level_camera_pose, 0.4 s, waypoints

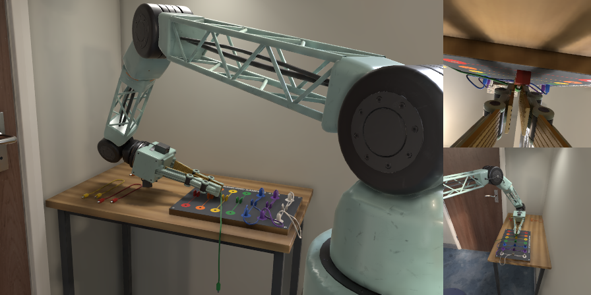R -8 432 1175, 91 27 -31, 32 0 95, 9. Base. Camera 1284, 1 25 97, 100 -3 0
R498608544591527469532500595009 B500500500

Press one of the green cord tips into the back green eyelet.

R497607544591528470532500595009
